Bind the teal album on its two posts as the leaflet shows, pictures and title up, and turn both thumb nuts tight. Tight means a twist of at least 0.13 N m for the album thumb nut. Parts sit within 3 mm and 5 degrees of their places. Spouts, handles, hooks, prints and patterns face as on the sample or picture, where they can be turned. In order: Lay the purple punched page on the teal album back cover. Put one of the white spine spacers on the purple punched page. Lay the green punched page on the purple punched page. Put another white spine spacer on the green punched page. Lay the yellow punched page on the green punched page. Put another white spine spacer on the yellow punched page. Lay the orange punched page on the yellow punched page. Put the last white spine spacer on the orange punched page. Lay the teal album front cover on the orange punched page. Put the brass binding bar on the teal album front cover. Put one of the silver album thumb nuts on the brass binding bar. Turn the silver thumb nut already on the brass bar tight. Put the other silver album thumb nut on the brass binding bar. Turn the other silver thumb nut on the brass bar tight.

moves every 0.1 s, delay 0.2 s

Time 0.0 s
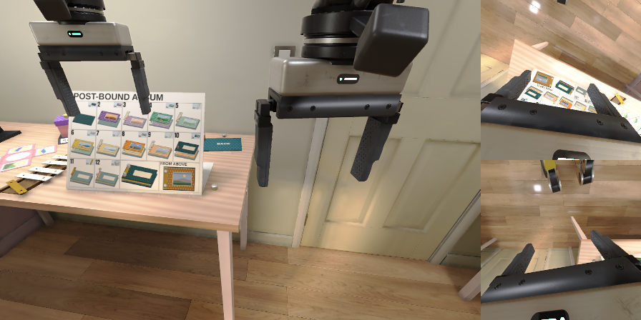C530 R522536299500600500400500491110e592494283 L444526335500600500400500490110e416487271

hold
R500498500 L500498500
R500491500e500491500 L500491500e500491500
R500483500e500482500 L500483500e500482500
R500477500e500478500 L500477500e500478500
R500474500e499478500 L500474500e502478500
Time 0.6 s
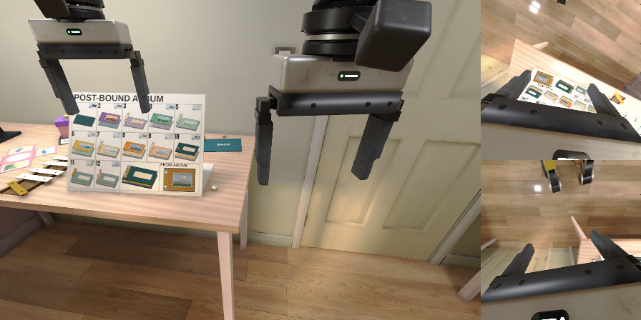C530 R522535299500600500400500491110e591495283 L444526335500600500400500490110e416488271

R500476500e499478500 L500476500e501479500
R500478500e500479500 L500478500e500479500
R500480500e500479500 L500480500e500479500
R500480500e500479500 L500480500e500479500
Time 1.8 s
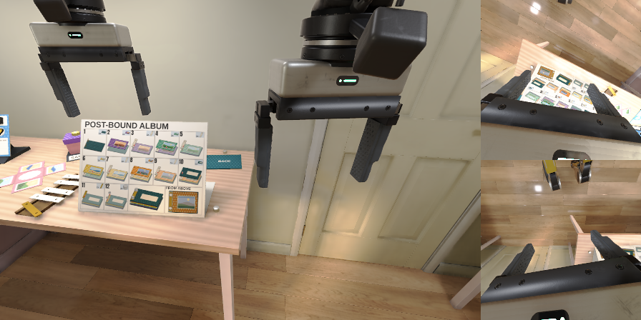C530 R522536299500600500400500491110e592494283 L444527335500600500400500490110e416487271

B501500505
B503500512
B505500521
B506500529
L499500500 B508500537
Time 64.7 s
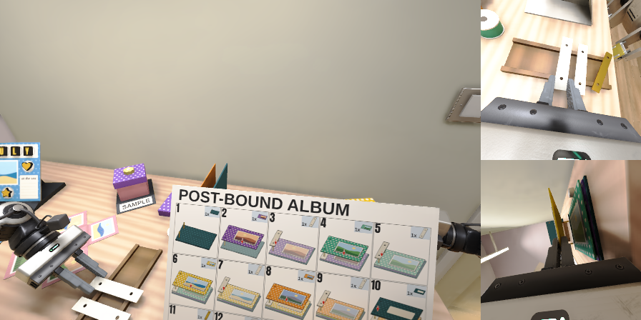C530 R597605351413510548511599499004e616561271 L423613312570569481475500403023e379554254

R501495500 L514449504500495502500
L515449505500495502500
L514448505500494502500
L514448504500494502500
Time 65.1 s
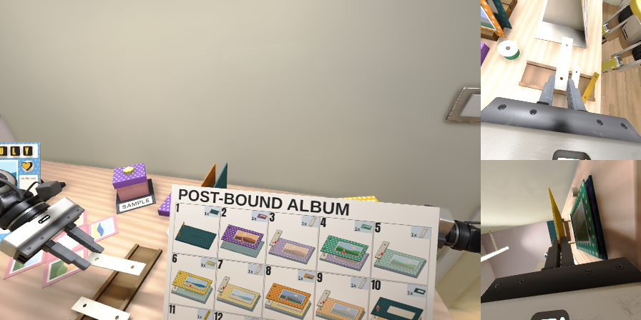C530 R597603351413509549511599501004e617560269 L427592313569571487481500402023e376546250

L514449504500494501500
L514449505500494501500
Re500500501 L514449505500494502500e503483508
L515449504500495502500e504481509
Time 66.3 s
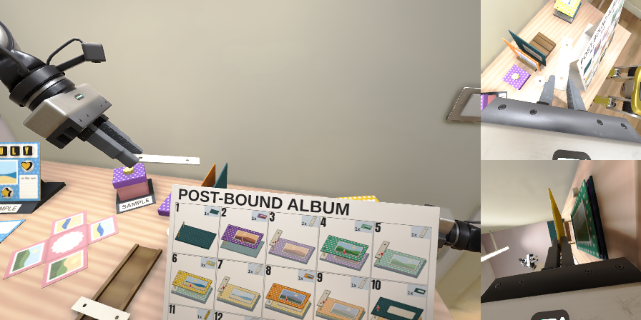C530 R597603351413509549511599501004e617559269 L458544327556581516524503403023e384527264

L547506510501482506500e529478524
L548506507501482506500
L548507507502482506500
L548506508502483506500
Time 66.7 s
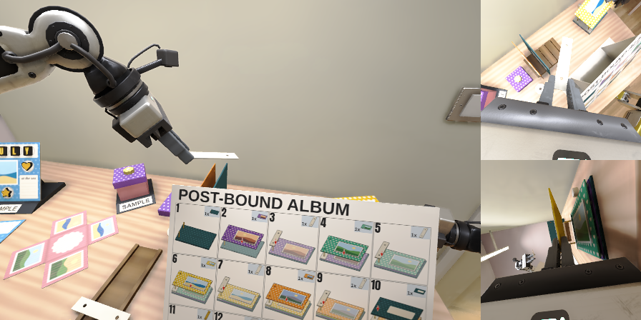C530 R597603351413509549511599501004e617560270 L478546333542585531548508412023e395519276

L548506511501483506500
L548507513501483506500
L547507514501483506500
L544507513501484506500
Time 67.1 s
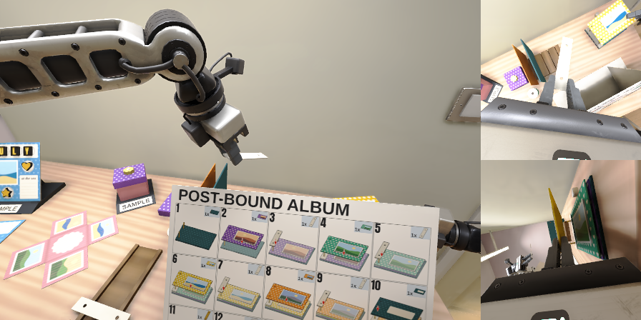C530 R597603351413509549511599501004e617560270 L499549337524588541567515428023e416510287

L534505510501488504500
L521503506501493502500
R499499500 L509501503501496501500
hold
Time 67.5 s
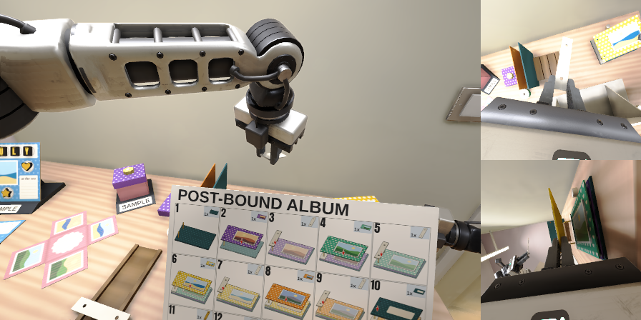C530 R597603351413509549511599501004e617560270 L516552342508589545579522443023e442507292

hold
hold
hold
R500500500500499499500
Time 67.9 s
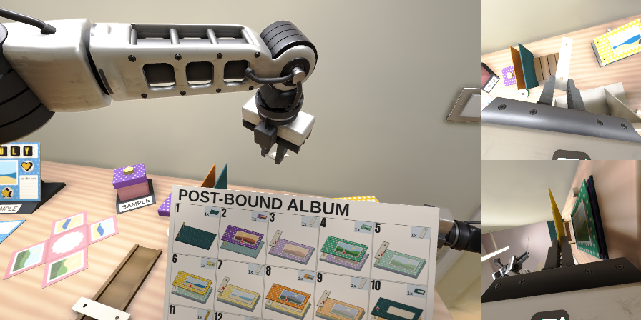C530 R597603351413509549511599501004e617560270 L517552343507588546580523445023e446507292

R500502501500498499500
R500505501
R499507500499499500500
R500507500498500499500
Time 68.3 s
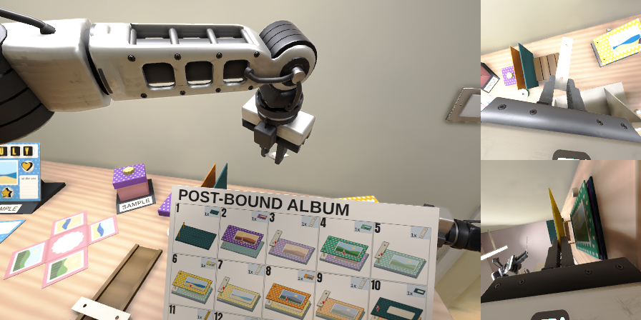C530 R597603351412510547512599501004e617560271 L517552343507588546580523445023e446507292

R499506500497500497500
R499505501497500497500
R500504501498500498500
R500502500499500499500
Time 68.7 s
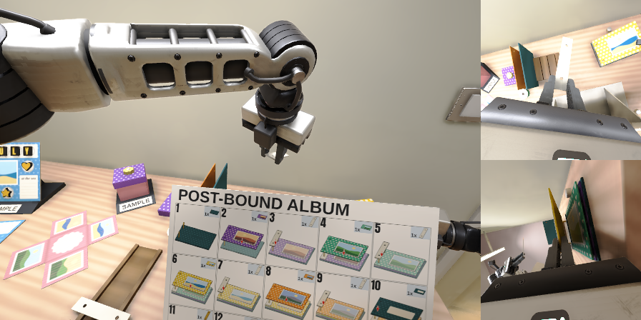C530 R597606351413514547515599498004e615561272 L517552343507588546580523445023e446507292

hold
hold
hold
R500500500500500500536
hold
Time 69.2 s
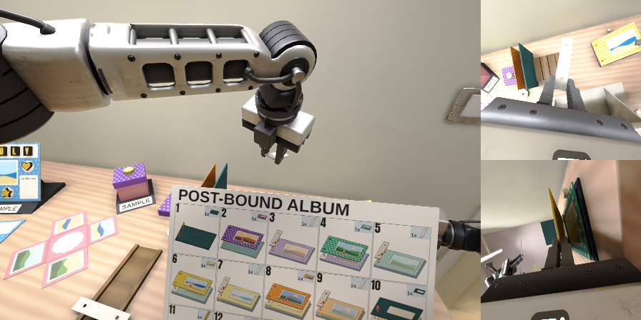C530 R597607351413516546516599496004e616561272 L517552343507588546580523445023e446507292

hold
hold
R500500501498500496500
R499501502494501489500 L500500501
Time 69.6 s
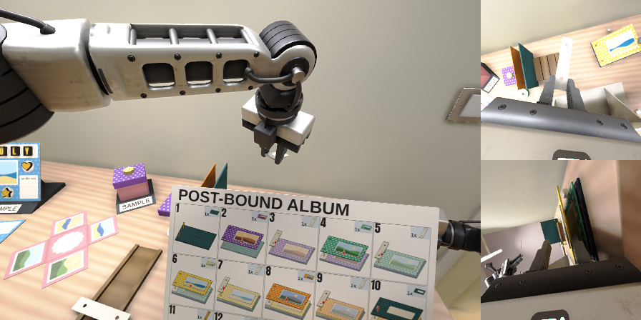C530 R597607351413516546516599496040e616561272 L517552343507588546580523445023e446507292

R507501502492501484500
R524501501491501483500
R524496501492500486500
R506486501494500492500
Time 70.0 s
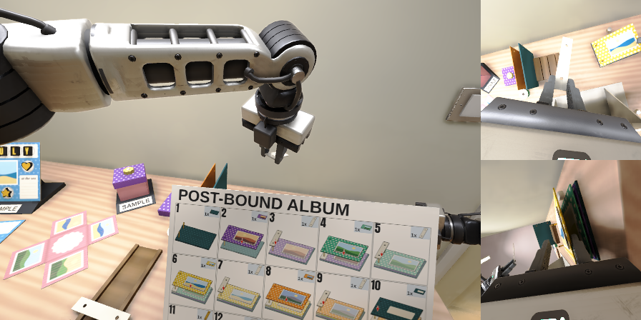C530 R598607352416531545530595489040e619555269 L517552343507588546580523445023e446507292

R484478501494499494500
R468475501491498493500
R459473502489498492500
R457472502488498491500
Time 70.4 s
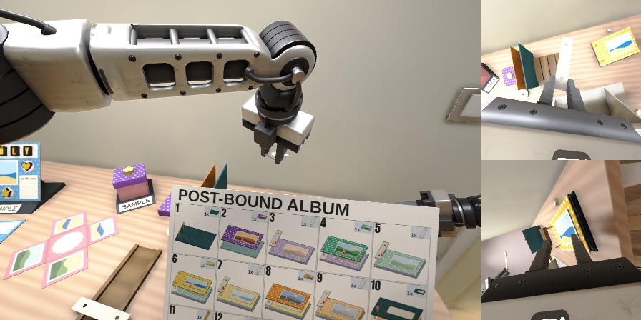C530 R601602353423548541544588479040e622547267 L517552343507588546580523445023e446507292

R458471502488498491500
R458472502488498492500e494482514 Le501500500
R458472502488498492496
R458471502488498491500
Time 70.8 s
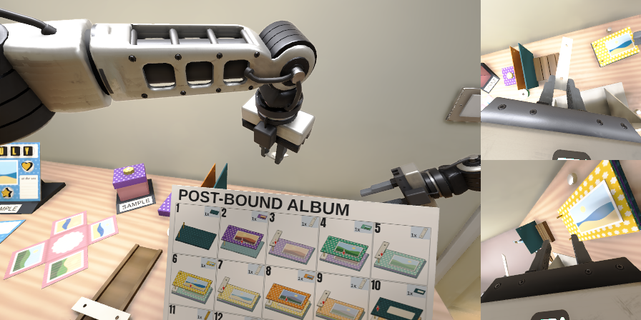C530 R583590353429564529555576467040e623539267 L517552343507588546580523445023e446507292

R458472501488498491500
R458472501488498491500
R459471502489499492500
R459471502489499492500
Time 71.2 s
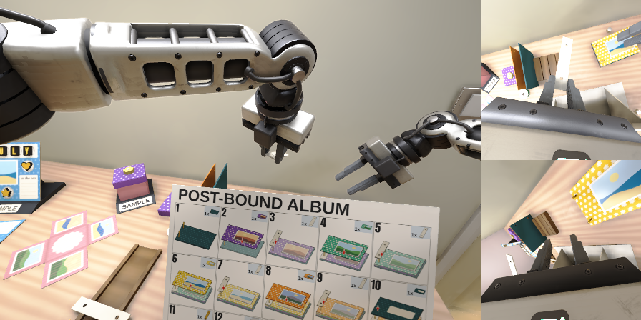C530 R564577354438577514566562457036e617531276 L517552343507588546580523445023e446507292

R459471501488498491500
R458470502488498491500e456474530
R459470502489498492500e452475527
R460471501489498492500
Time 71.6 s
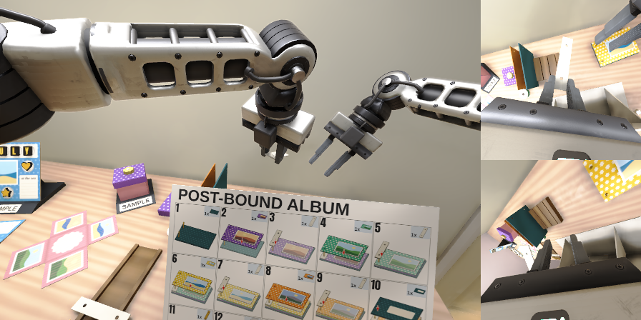C530 R546565355449586499574544449036e604522289 L517552343507588546580523445023e446507292

R467476501491498493500
R476483501494499495500
R487491500496500498500
R495497500
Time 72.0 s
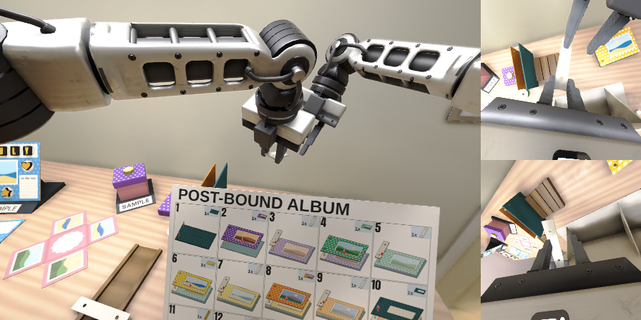C530 R530553355460590483580526446036e582513300 L517552343507588546580523445023e447507292

hold
R500500500
hold
R499504500
R496512499501500500500
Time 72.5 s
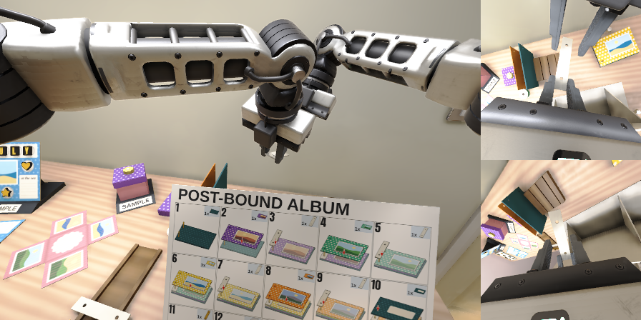C530 R526550355461590480580522445036e577512301 L517552343507588546580523445023e446507292

R494516497
R494515497
R496510498
hold
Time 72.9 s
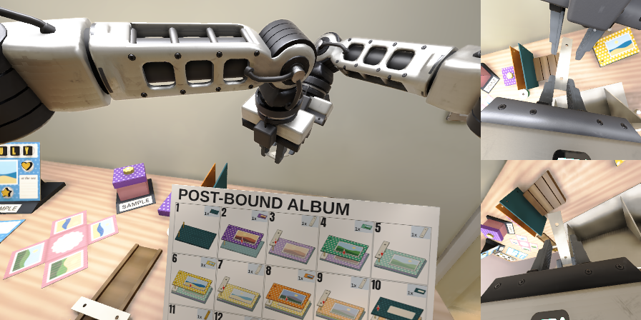C530 R525554355461590481580523445036e578513301 L517552343507588546580523445023e446507292

hold
R500500500500499500483
hold
hold
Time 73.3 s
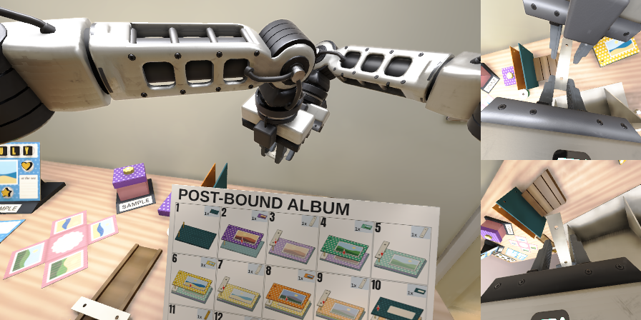C530 R524557354461590481580523445036e579514301 L517552343507588546580523445023e446507292

hold
hold
R500500499500500500496
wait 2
L500500501500500500513
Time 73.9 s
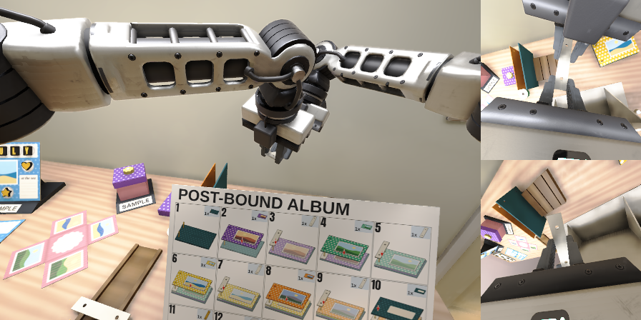C530 R524557354461590481581523445023e579514301 L518552343507588546580522445023e446507292

R500500500
L500500500
hold
R501502501 L499499499
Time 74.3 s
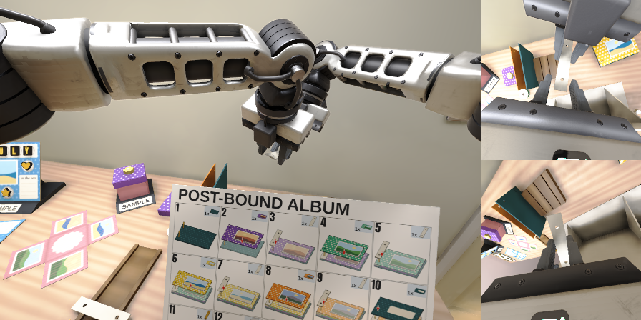C530 R524557354461590481581523445023e579514301 L517552343507588546580522445036e446507292

R506511504501498498500 L493496497499499500500
R514523507503495496500 L485496495497497499500
R524536507506491493500 L471509502495492499500
R531544505508487492500 L460523511493489499500e477509503
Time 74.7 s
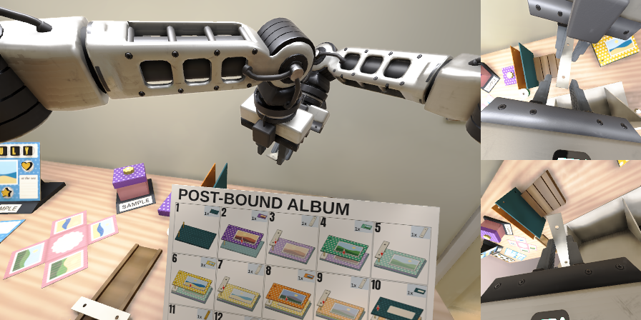C530 R524558355462591481581523446023e579515302 L516551342507589546580522445036e445506292

R534548504508485491500 L456531516491488499500e476513503
R534547504508485491500 L456532516491488499500
R534547504509486491500 L456531515491488499500
R534546505509486490500 L456530515491488499486
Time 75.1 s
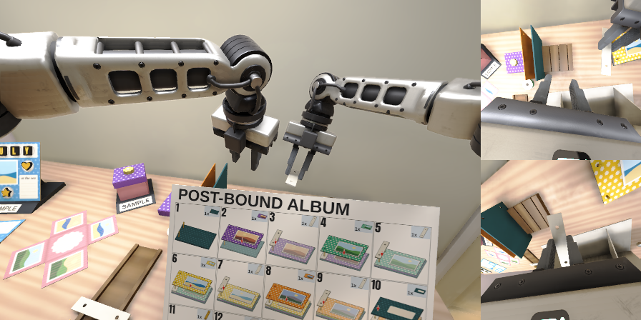C530 R537576357476596485592517464023e583520302 L501559346502593537588516455036e436509292

R533545505508486490500 L457530515492488499500
R530543504508487491500 L460529514493489500500
R523533503506490494500e507507497 L469522511494491500500
R515521502504493496500 L480513507496494500500
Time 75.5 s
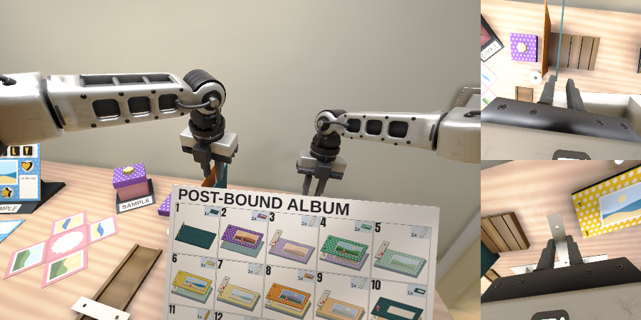C530 R551597359493600494599506486023e589527300 L482572352498597525595509470022e427518293

R507509502 L490506503
R502503500501499499500
R501500500 L501500500500500500500
L501499500
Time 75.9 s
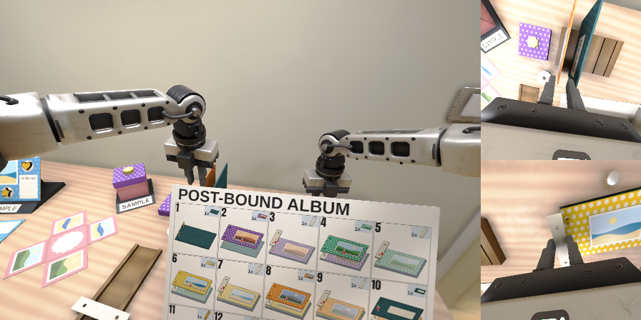C530 R559607360500600500600500498023e591529300 L472579356497598518597507479022e424522294

R501499500 L500500500
R505500500 L498507502500500498500
R510500500 L495515504499500496500
R511501500 L496521505
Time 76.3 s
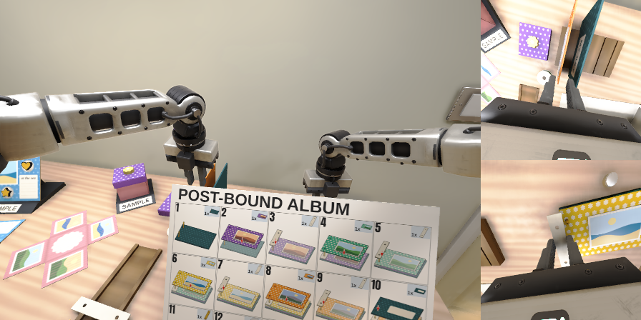C530 R559607360500600500600500498023e591529300 L472579356497598518598507479022e424522294

R509501500 L498523504500500498500
R506503500 L500519503
R502504500 L499514503
R500507500 L500507502
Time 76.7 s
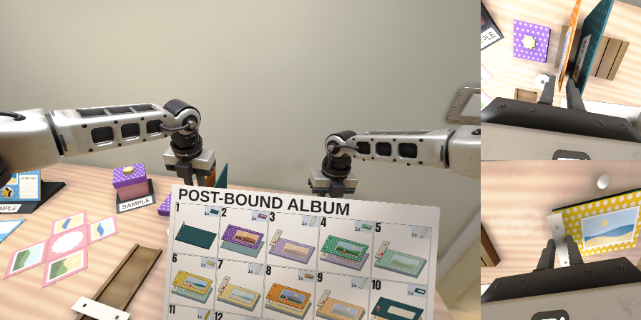C530 R563607360500600500600500498023e593529298 L471587358501598517598503479022e423527294

R500510500 L500503500500500500478
R500513500
R499514500
R499509500
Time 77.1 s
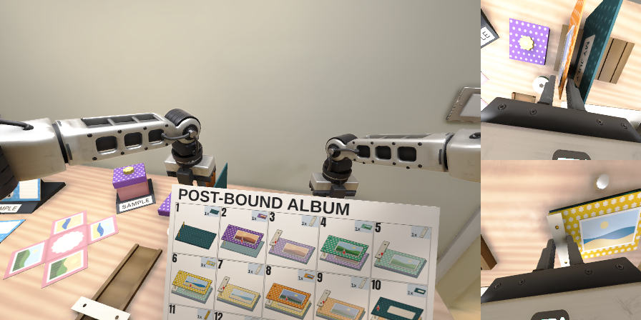C530 R564610360500600500600500498023e593531299 L471591358501598518598503479016e423529294

hold
R500504500
hold
hold
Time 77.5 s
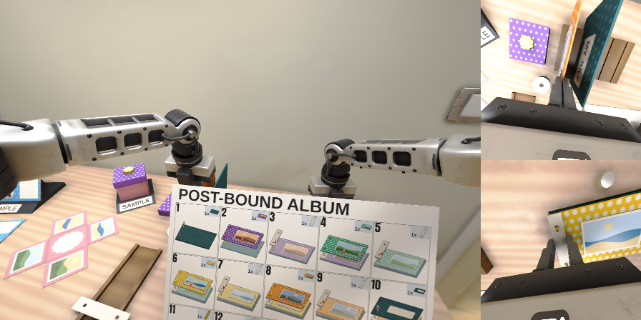C530 R564613360500600499600500498023e592533300 L471591358501598518598503479001e423529295

hold
R500502499
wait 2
R501502499499499500510
R501502499499499500509
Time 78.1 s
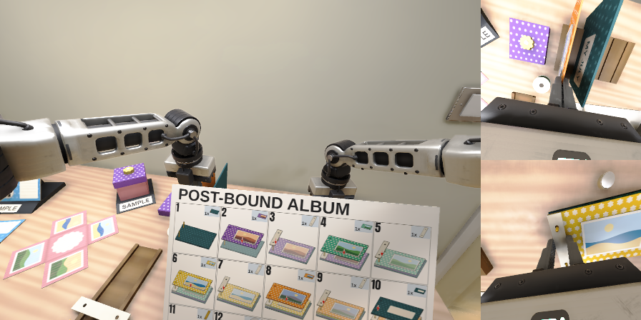C530 R564614360500600501600500498023e593533299 L471591358501598518598503479001e423529295

hold
L500500500500500500500
R499497500 L500498500
R499487499 L501490500
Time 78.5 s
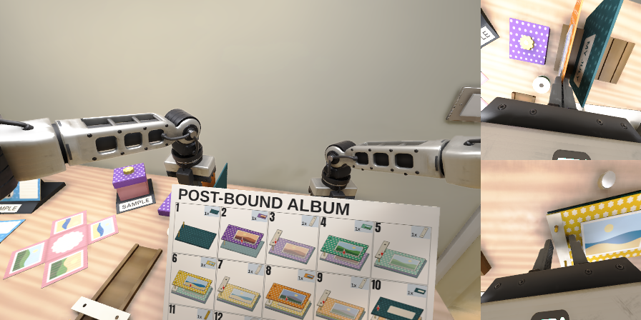C530 R564614360500600501600500499032e592533299 L471591358501598518598503479001e423529294

R498475498501499500500 L501478500
R490465493505495500500 L501465498499498499500
R481460487509491500500 L502455497498497497500
R476458483512488500500 L502449497497496496500
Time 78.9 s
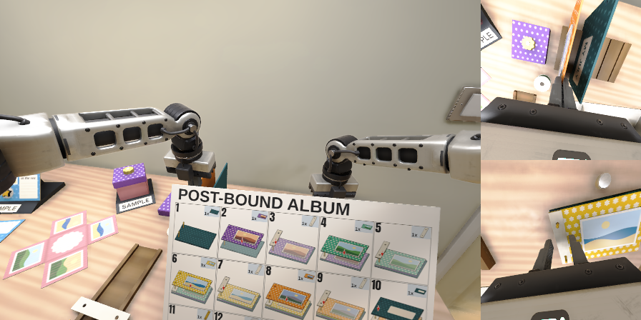C530 R563609360500600501600500499032e594530298 L471587358501598517598503479001e423527294

R475459482513487500500 L502448497496495496500
R475459481512487500500e513478483 L503448496496494495500
R474459481512487501490e510479484 L504451494495493494500
R473459482512487501500 L504464493493491492500
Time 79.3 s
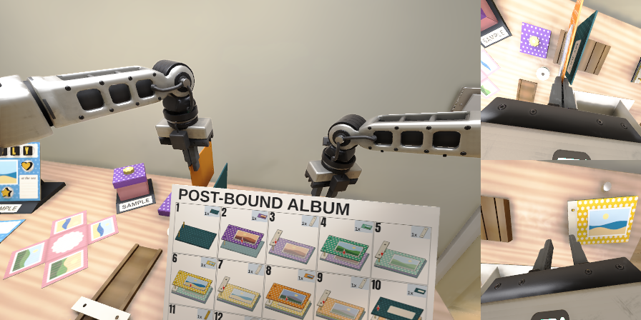C530 R554591353499598518599498516032e601520291 L472565357505599513599497485001e425518293

R474460482512487500500 L505478492492489490500
R474460482513487500500 L505485491491488490500
R473460481513487500500 L505486490491488490500
R474462481512487500500 L506487491491489489500
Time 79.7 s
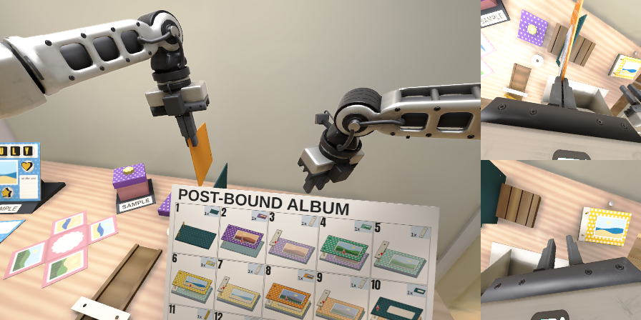C530 R543573345493593535594494534022e605512284 L474549354516599505599484500001e428513292

R474465481512487500500e500485491 L506488491490489489500
R473467481512487500500e499485492 L506489491489490489500
R473467481513486500500e497486493 L506490490489491490500
R473467481513486500500 L506491491489491490500
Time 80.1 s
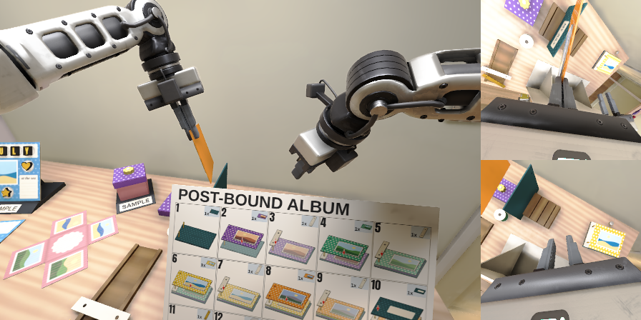C530 R531556337485585551586486550022e606506280 L476544350531595495593470520001e427513292

R473467481513487501500 L506491491488491489500
R473467480512487501500 L506490490488492489500
R473467480512487500500 L506489490488492489500
R473468481513487500500 L506488489488493489500
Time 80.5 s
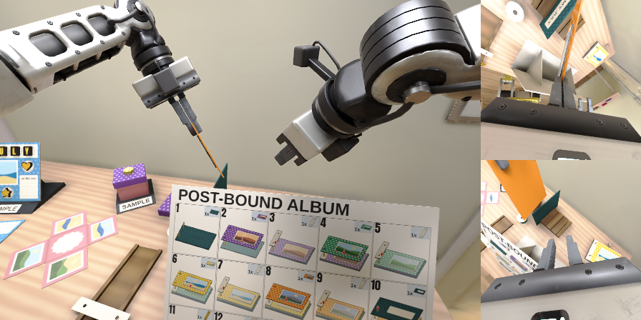C530 R519542328473573562574474562022e604500277 L479539346547587485584461538001e425515292

R475470482512488500500e493486494 L506488490487494489500
R481477486509491500500e494488494 L507487490487495488500
R488485490505494500500 L506487490487495488500
R494493496502497500500 L506486490487496489500
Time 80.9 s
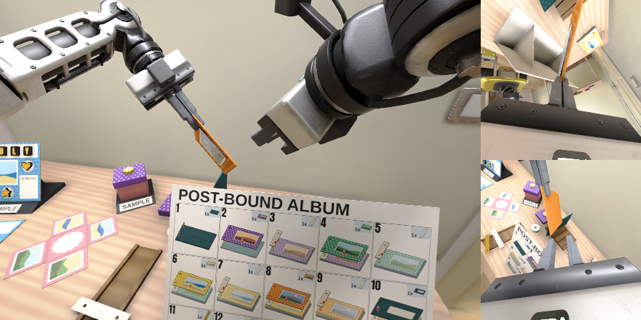C530 R508528320461561569561462569022e602495275 L482534341563574475572457554001e421518292

L506487490488497490500
L504490492491498492500
L502493495494499494500
hold
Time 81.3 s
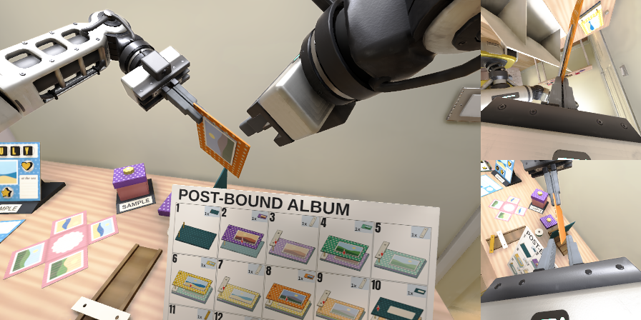C530 R505523317457558569557458570022e600493274 L484528337576557467561458567001e418522291

L501499500499500499500
hold
hold
R495506507
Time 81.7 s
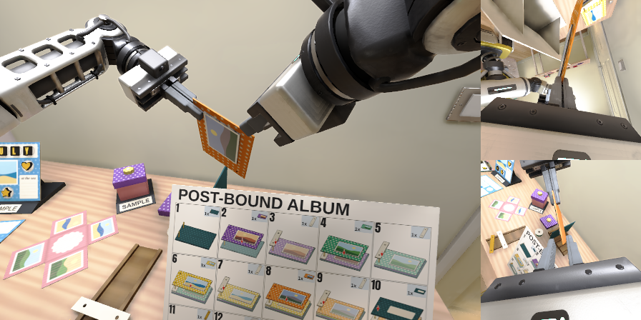C530 R505524317457558569558459570022e600493274 L485527335579550465558458570001e417523291

R491512515
R488516520
R487517521501500500500
R489515517
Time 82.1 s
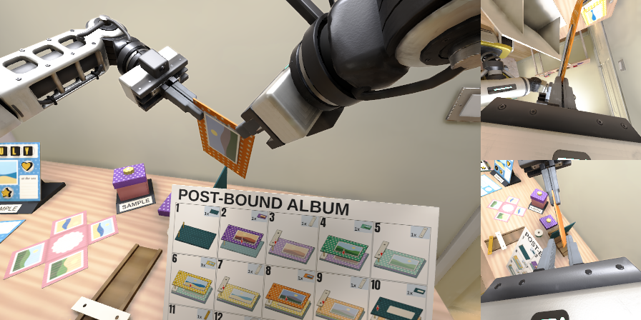C530 R503526320457558569558459570022e598493277 L485527336579550465558458570001e417523291

R492511513
R496506507
hold
R500500500
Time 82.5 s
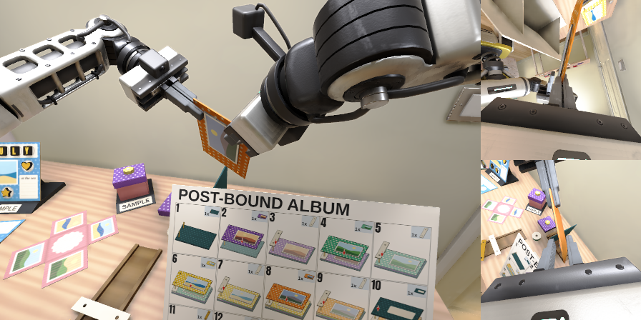C530 R498532328457557570558458570022e593495283 L485527336579550465558458570001e417523291

R500500500500500500478
hold
hold
hold
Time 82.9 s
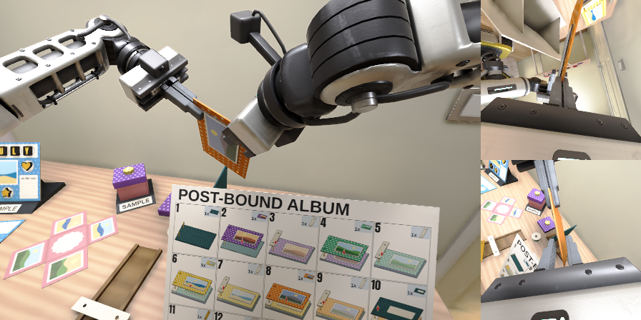C530 R498533328457557570558458570007e593495284 L485527336579550465558458570001e417523291

hold
hold
L500500500500500501523
hold
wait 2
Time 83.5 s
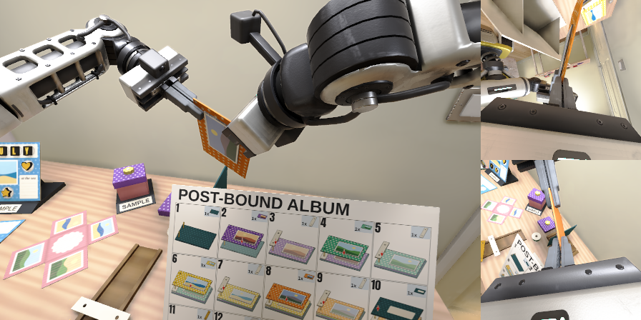C530 R498533328457557570558458570004e593495284 L485527336579551465558458570010e417523291

R505502498e505500496 L496497501
R516508496499501502500e516506492 L488493504
R525514503496502506500e527518492 L485490507
R528519517492502510500e532530493 L486490507
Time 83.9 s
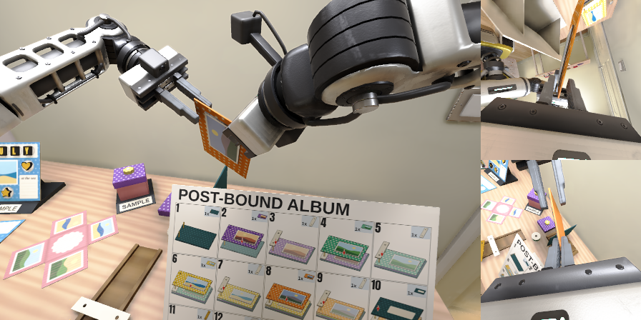C530 R499533328457558570558458570004e594495283 L484526336578551465558459570024e418523291

R529523528489503513500e531535493 L491494505509506495500
R530523532488504515500e528535492 L495498502527517488500
R529522532489504515500e524531491 L499500500539525483500
R530523532489504515500e519528491 L500500500543528481500
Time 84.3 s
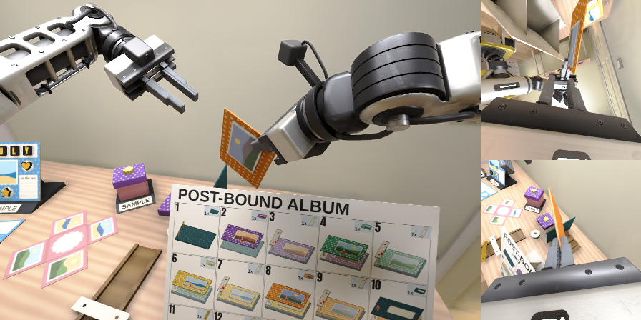C530 R510541334451559565565474572004e606506280 L478522338579551465559453566024e420520292

R530523532489504515500e514524492 L500501500544528480506
R530522532489504515500 L500500500544528480500
R529521531489504515500 L496505498535523485500
R529521531489504515500 L491514494521514492500
